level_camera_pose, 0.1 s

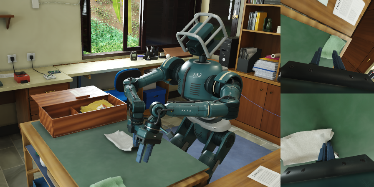R -1 721 1301, -3 100 1, 57 3 -82, 3. L 29 612 982, -26 93 -27, -65 -37 -66, 35. Base. Camera 764, 1 32 95, 100 -3 0
R500680575497600501557503418003 L507653495474593473435463434035 B500500500

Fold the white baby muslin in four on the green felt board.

R499679576498600500557501418001
